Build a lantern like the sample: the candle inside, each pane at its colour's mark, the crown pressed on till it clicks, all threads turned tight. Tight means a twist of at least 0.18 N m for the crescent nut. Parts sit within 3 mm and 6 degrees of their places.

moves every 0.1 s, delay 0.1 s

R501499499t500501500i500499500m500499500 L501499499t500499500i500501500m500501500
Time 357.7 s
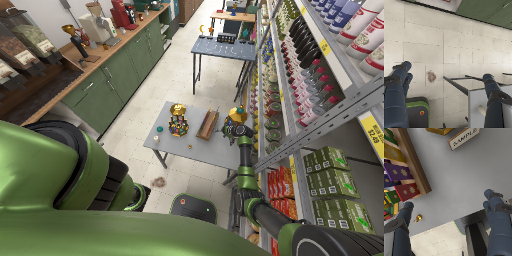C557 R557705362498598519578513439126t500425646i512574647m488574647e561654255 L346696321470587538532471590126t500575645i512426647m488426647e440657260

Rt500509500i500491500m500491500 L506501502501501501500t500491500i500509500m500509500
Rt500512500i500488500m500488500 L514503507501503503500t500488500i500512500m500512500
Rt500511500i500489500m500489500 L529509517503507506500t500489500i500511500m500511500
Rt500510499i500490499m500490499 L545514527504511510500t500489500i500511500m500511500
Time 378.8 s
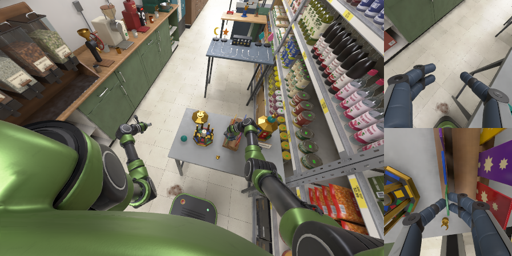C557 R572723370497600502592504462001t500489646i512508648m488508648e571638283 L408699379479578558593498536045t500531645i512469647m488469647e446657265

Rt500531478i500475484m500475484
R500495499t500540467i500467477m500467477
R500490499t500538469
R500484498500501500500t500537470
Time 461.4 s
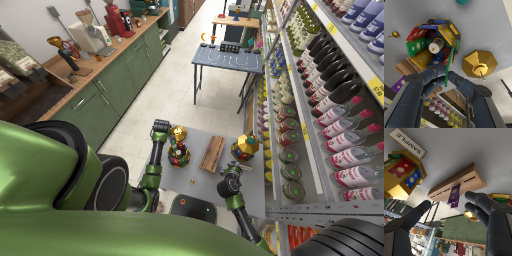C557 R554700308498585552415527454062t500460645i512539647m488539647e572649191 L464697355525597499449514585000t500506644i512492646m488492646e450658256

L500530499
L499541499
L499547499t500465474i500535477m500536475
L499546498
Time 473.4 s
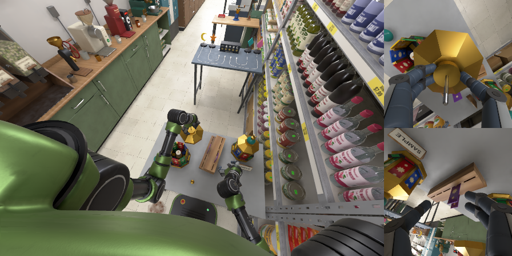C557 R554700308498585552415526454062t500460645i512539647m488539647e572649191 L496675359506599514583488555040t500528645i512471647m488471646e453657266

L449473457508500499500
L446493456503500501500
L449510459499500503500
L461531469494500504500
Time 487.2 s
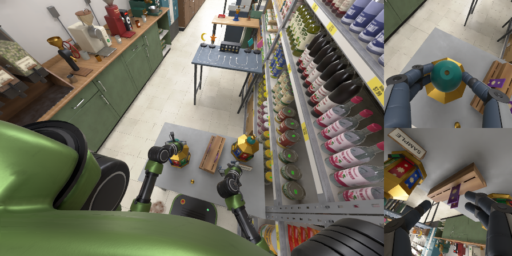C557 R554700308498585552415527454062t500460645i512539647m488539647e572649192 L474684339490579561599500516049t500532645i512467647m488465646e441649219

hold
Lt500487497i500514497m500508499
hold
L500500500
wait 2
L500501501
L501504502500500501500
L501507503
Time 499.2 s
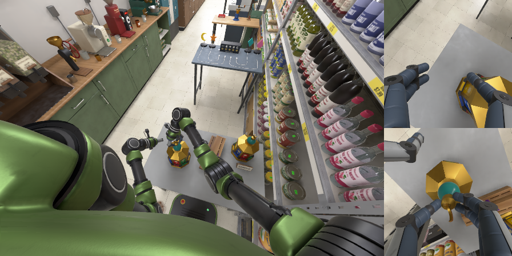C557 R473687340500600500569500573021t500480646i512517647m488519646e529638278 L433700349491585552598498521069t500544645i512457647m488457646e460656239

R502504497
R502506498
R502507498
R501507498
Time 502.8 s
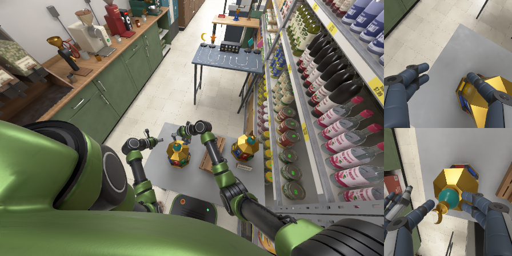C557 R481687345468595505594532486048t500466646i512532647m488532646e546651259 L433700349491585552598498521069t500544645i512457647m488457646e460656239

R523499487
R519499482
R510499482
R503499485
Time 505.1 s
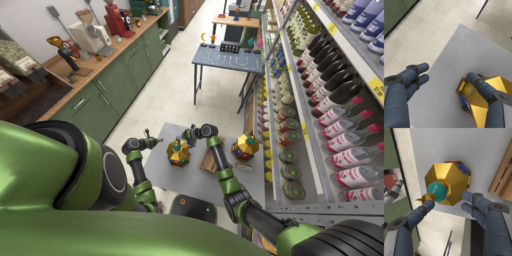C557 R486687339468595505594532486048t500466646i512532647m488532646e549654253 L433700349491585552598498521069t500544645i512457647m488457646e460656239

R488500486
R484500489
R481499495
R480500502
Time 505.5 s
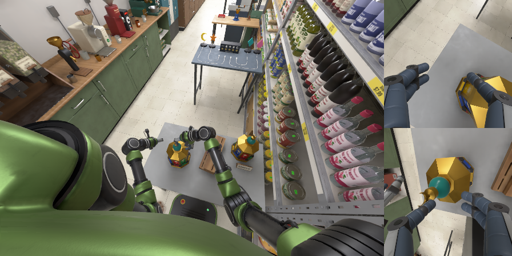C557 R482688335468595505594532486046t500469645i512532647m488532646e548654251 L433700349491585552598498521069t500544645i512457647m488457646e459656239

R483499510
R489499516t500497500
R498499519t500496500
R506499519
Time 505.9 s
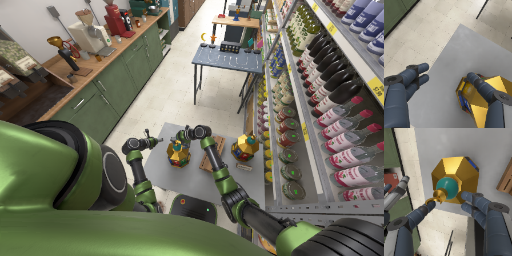C557 R478688339468595504594532487048t500467645i512532647m488532646e546653256 L433700349491585552598498521069t500544645i512457647m488457646e460656239

R514499514
R519499507
R521499498t500502500
R519499490
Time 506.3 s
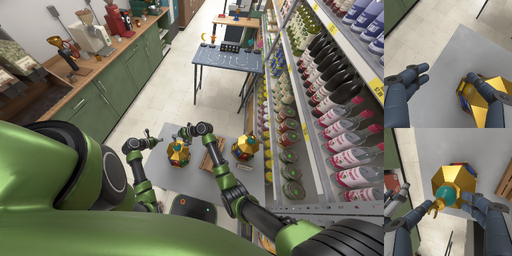C557 R483688342468595504594532486052t500462646i512532647m488532646e547652257 L433700349491585552598498521069t500544645i512457647m488457646e460656239

R513500483t500505500
R507500479
R498500478t500506500
R489501480t500504500
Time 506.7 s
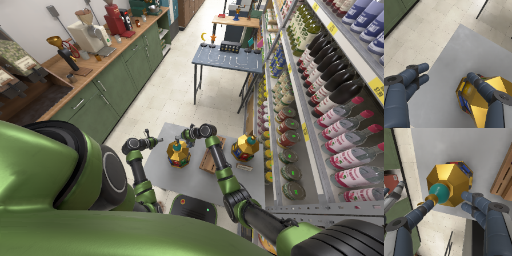C557 R485688338468595505594532486047t500468645i512532647m488532646e549654252 L433700349491585552598498521069t500544645i512457647m488457646e459655239

R482500487
R479500495t500499500
R480500505t500497500
R484500513
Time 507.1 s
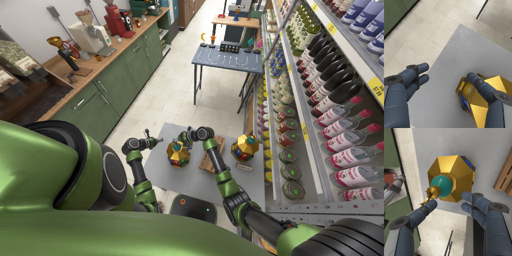C557 R480688336468595505594532486044t500471645i512532647m488532646e547654252 L433700349491585552598498521069t500544645i512457647m488457646e459656240

R492500518t500495501
R500500519t500495501
R509499517t500496501
R516499512t500498500
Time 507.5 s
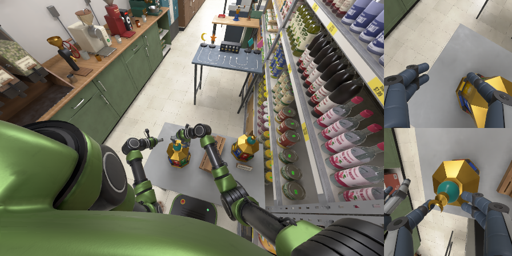C557 R479688341468595504594532486050t500465646i512532647m488532646e546652257 L433700349491585552598498521069t500544645i512457647m488457646e460656239

R520499503
R521499495
R516499487t500503499
R511499481t500505499
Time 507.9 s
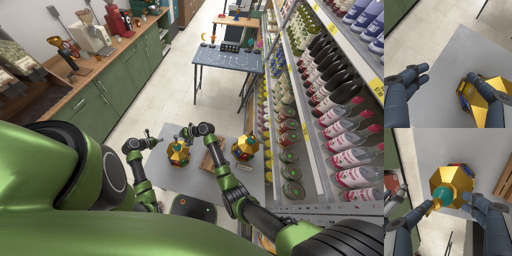C557 R484688342468595505594532486053t500462646i512532647m488532646e548653256 L433700349491585552598498521069t500544645i512457647m488457646e460656239

R502500478t500506499
R494500478t500505499
R486501482t500503500
R481500490
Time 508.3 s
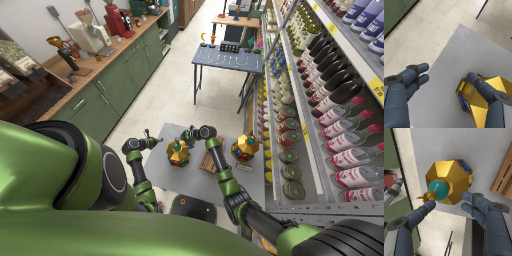C557 R484688336468595505594532486045t500470645i512532647m488532646e548654251 L433700349491585552598498521069t500544645i512457647m488457646e459656239

R479500499t500498501
R481500508
R487500515t500495501
R494500519
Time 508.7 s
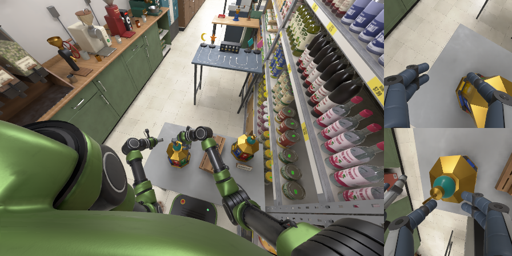C557 R479688338468595504594532486045t500470645i512532647m488532646e547653254 L433700350491585552598498521069t500544645i512457647m488457646e459656240

R503499519t500495500
R511499516
R518499508
R521499500
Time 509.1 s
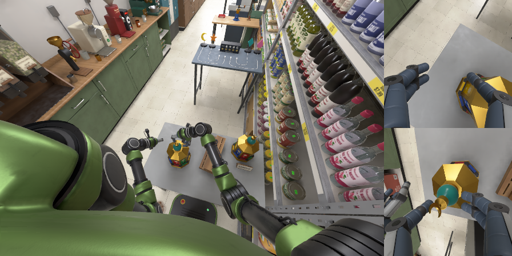C557 R481688342468595504594532486052t500463646i512532647m488532646e546652257 L433700349491585552598498521069t500544645i512457647m488457646e460656239

R519499491t500502500
R515499485t500504500
R507499480t500505500
R500500478t500506500
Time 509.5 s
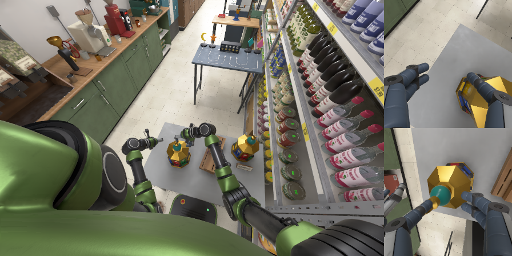C557 R486688340468595505594532486051t500464646i512532647m488532646e548653254 L433700349491585552598498521069t500544645i512457647m488457646e460656239

R491500479
R484501484t500502500
R480500493
R479500502t500498500
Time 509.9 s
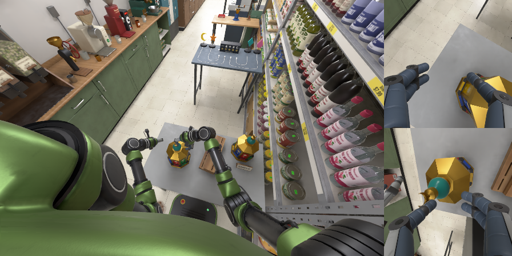C557 R482688336468595505594532486044t500471645i512532647m488532646e548654251 L433699349491585552598498521069t500544645i512457647m488457646e459656239

R483500511t500496500
R489500517t500495500
R497500519t500495500
R506499518t500496500
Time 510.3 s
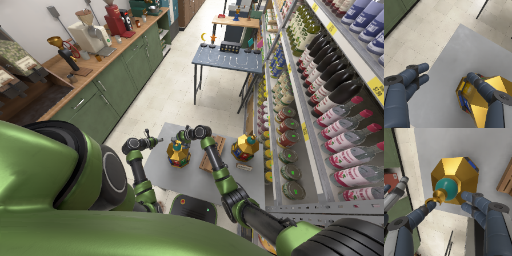C557 R479689339468595504594532487048t500467645i512532647m488532646e546653256 L433700350491585552598498521069t500544645i512457647m488457646e460656239

R514499513t500498500
R519499506
R520499497
R518499490t500503500
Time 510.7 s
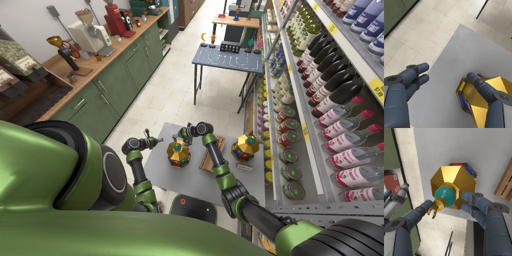C557 R483688342468595504594532486052t500463645i512532647m488532646e547652257 L433700349491585552598498521069t500544645i512457647m488457646e460656239

R513499489t500504500
Rt500505500
Rt500505500
Rt500504500
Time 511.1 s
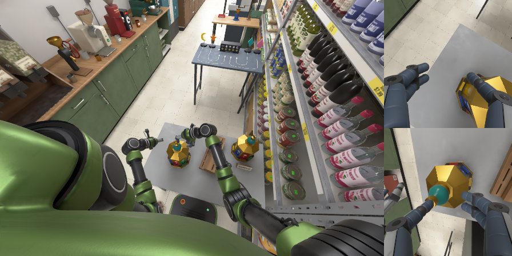C557 R486688340468595505594532486049t500466646i512532647m488532646e548653254 L433700349491585552598498521069t500544645i512457647m488457646e460656239

Rt500503500
hold
hold
R502500500
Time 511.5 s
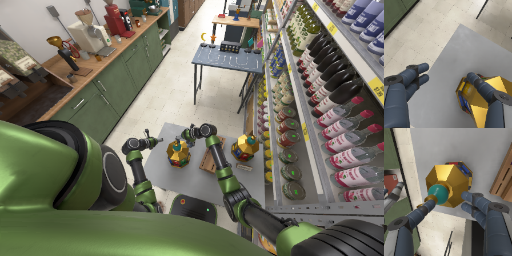C557 R486688340468595505594532486047t500468646i512532647m488532646e548653254 L433700349491585552598498521069t500544645i512457647m488457646e460656239

R503500503
R503500507
R500499511t500499500
R493499513
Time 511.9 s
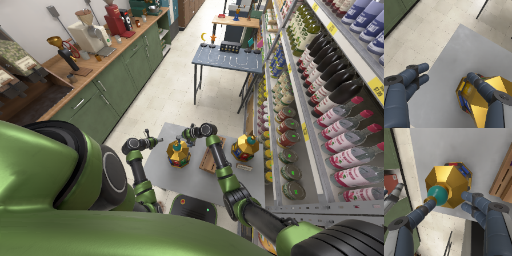C557 R486689342468595504594532486046t500468646i512532647m488532646e548653256 L433700349491585552598498521069t500544645i512457647m488457646e460656239

R486499512t500498500
R479500507
R476499500
R476499492
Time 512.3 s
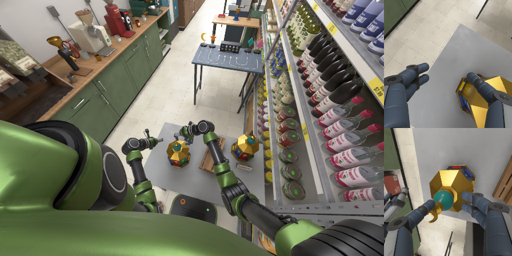C557 R481689345468595504594532486048t500467646i512532647m488532646e546651259 L433700349491585552598498521069t500544645i512457647m488457646e460656239

R479499486501499500500
R484500484500491497500
R489501485500482495500
R492501491500469491500
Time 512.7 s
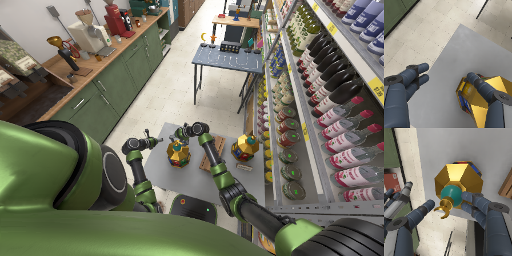C557 R475689341470595503595530493048t500467646i512532647m488532646e544651260 L433700349491585552598498521069t500544645i512457647m488457646e460656239

R495503495501460488500
R495503498503454487500
R496503498504451486500
R496503498506450487500
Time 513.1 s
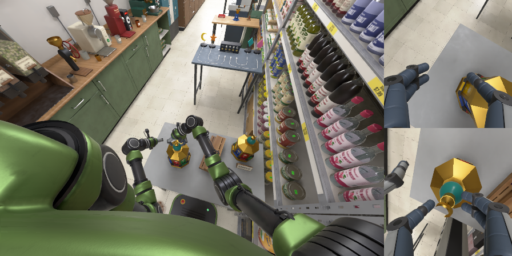C557 R474690340484599495592517536048t500467646i512532647m488532646e537645271 L433700349491585552598498521069t500544645i512457647m488457646e460656239

R497502497507450487500
R498502497507456490500
R498501497506464492500
R499501498504476495500
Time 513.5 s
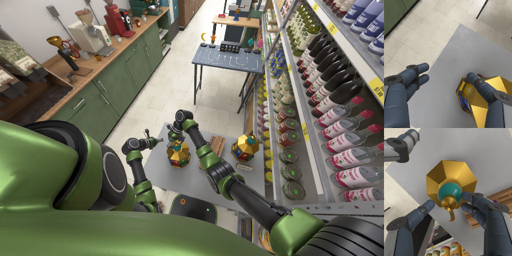C557 R474692340498600498565503576048t500467646i512532647m488532646e529638279 L433700349491585552598498521069t500544645i512457647m488457646e460656239

hold
hold
hold
hold
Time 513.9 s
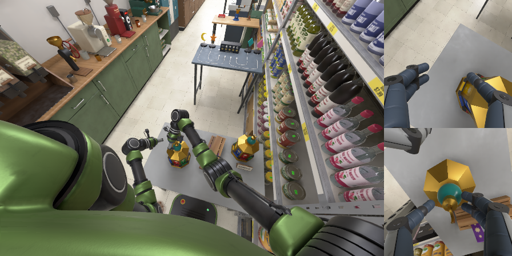C557 R473692340500600500556500583048t500467646i512532647m488532646e527636280 L433700349491585552598498521069t500544645i512457647m488457646e460655239

hold
R502499499t500509500i500491500m500492500
Rt500512500i500488500m500488500
Rt500512500i500488500m500489500
Rt500502500i500496500m500496501
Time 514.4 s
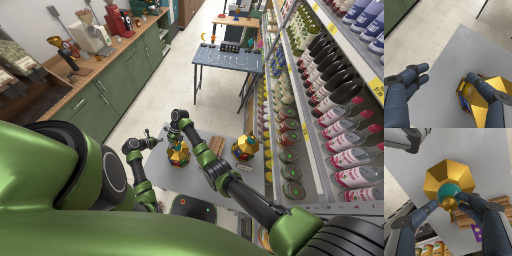C557 R473692340500600500556500583028t500477646i512522647m488523646e527636280 L433700349491585552598498521069t500544645i512457647m488457646e460656239

R501501499t500512496i500490497m500492498
R501502499501502500500t500504500i500496500m500497500
R501502499501510500500t500510497i500492498m500492498
R501501499501521500500t500524488i500481492m500481492
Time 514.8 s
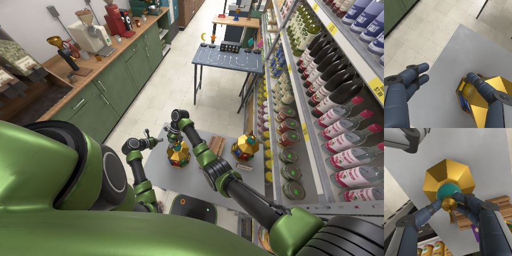C557 R473692340500600500558500581019t500482645i512518646m488519646e528636279 L433700349491585552598498521069t500544645i512457647m488457646e460656239

R501501499500529500500t500537475i500470484m500469484
R501500499500534500500i500470484
R501500499500535501500t500536476i500469485m500469485
R501500499500536501500t500537475i500468484m500468484
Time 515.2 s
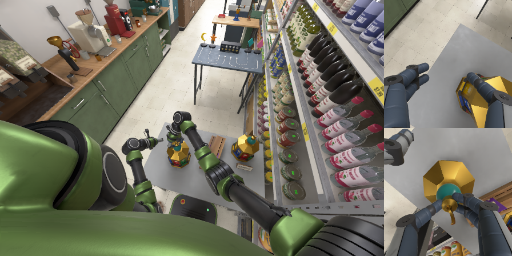C557 R474692340501600500581499559015t500484643i512516645m488517645e531640275 L434700349491585552598498521069t500544645i512457647m488457646e460656239

R501500499500535501500t500537474i500468483m500468483
R501500499500534501500
R501500499500533501500
R501500499500533501500t500537475i500469483m500469484
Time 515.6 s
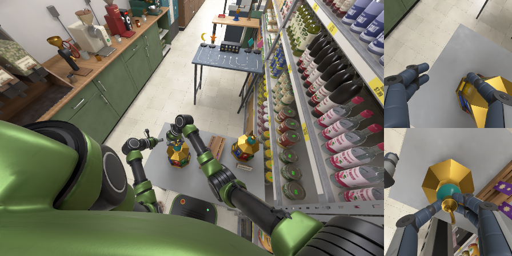C557 R473692340501600501596499527015t500484643i512515645m488517645e533644270 L434700349491585552598498521069t500544645i512457647m488457646e460656239

R501500499500533501500
R501500499500532501500
R501500499500532501500
R501500499500531501500
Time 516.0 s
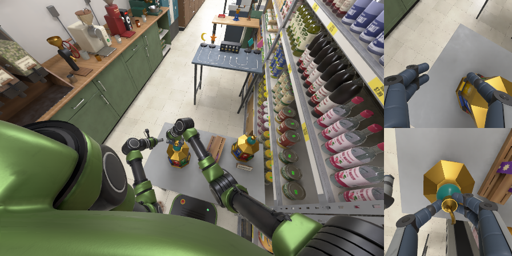C557 R473692340501600500600499494015t500484643i512515645m488517645e535647266 L434700349491585552598498521069t500544645i512457647m488457646e460656239

R501500499500523502500
hold
R501500498500507501500
hold
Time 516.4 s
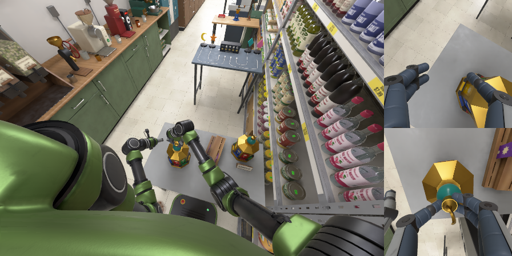C557 R473692341501600500597499475015t500484643i512515645m488517645e535648264 L433700349491585552598498521069t500544645i512457647m488457646e460656239

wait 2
R501499498t500529483i500476489m500475489
R501498498t500511496i500492497m500491497
Rt500499500i500501500m500501500
Rt500498500i500502500m500502500
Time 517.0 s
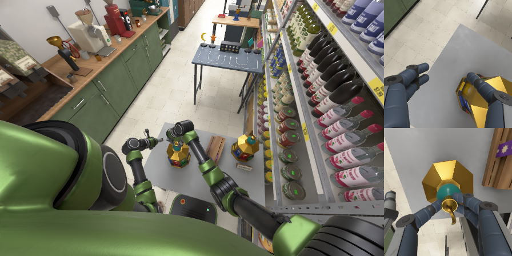C557 R473692340501600500597499474017t500483644i512516646m488518646e535648263 L433700349491585552598498521069t500544645i512457647m488457646e460655239

R501498498t500497500i500503500m500503500
Rt500497500i500503500m500504500
Rt500486500i500514500m500513500
R501498499t500481501i500523500m500517501
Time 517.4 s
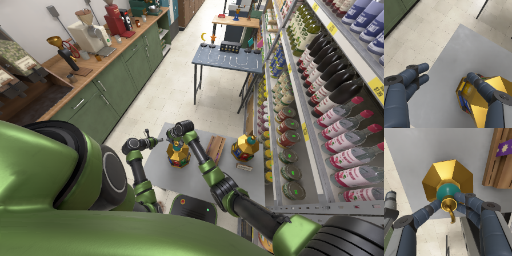C557 R473692340500600500596499474029t500477644i512522646m488524646e535648263 L433700349491585552598498521069t500544645i512457647m488457646e460656239

R501493499i500518500
R501485499i500509500
R501472499501500500500t500497501
R504462499i500499501
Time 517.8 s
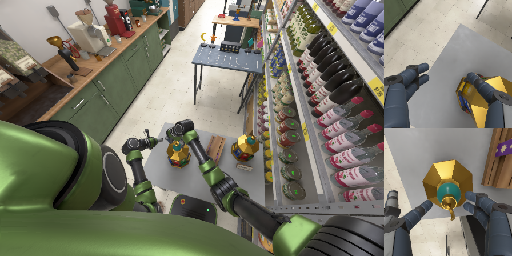C557 R473689340500600500596500474059t500461645i512539646m488537647e535648263 L433700349491585552598498521069t500544645i512457647m488457646e460656239

R514460498503499500500
R529465498506497499500
R549477496509495498500
R565487496513494497500
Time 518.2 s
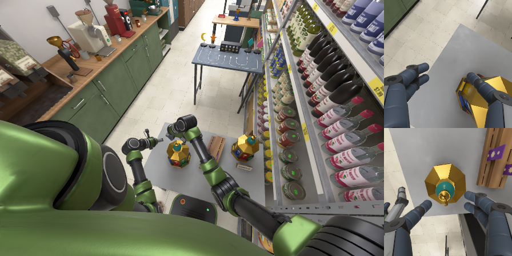C557 R480678340501600505597501476059t500461646i512538647m488537647e538649262 L434700349491585552598498521069t500544645i512457647m488457646e460656239

R577494495514493497500
R582498495516493497500
R583500495516493497500
R582504495516493497500
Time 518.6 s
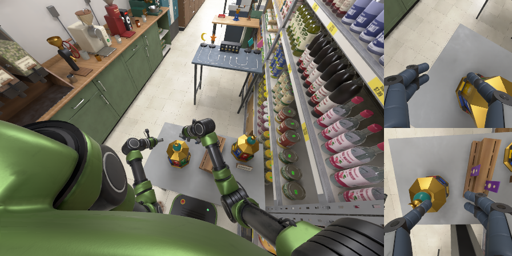C557 R504676340502598521599502483059t500461646i512538647m488537647e549654251 L433700349491585552598498521069t500544645i512457647m488457646e459656239

R579513496516493497500
R576523496517493497500
R572534496517493497500
R570541495517492498500
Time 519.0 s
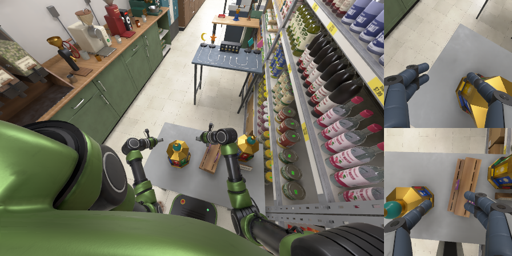C557 R527682341502593538600502491059t500461646i512538647m488537647e556657236 L433700349491585552598498521069t500544645i512457647m488457646e459656239

R567545495517492498500
R563545496516493499500
R552538497513495499500
R539528497510496499500
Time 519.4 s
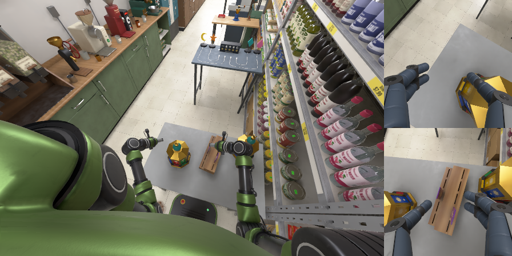C557 R547695341499585553600502499059t500461646i512538647m488537647e557658226 L433700349491585552598498521069t500544645i512457647m488457646e459656240

R524517497
R512508498
hold
R501500499501500500500
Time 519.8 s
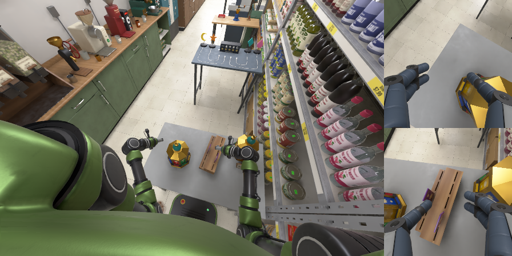C557 R553700340498582557600501502059t500461646i512538647m488537647e556658224 L433700349491585552598498521069t500544645i512457647m488457646e459656239

hold
hold
hold
hold
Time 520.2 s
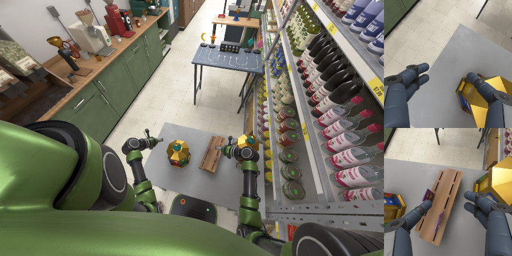C557 R553700340498582557600502501059t500461646i512538647m488537647e556657224 L433700349491585552598498521069t500544645i512457647m488457646e459656239

hold
hold
hold
hold
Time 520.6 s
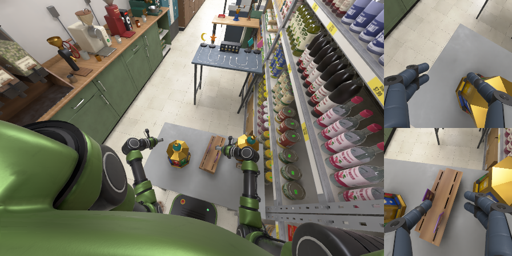C557 R553700340498582557600502501059t500461646i512538647m488537647e556657224 L433700349491585552598498521069t500544645i512457647m488457646e459656239

done
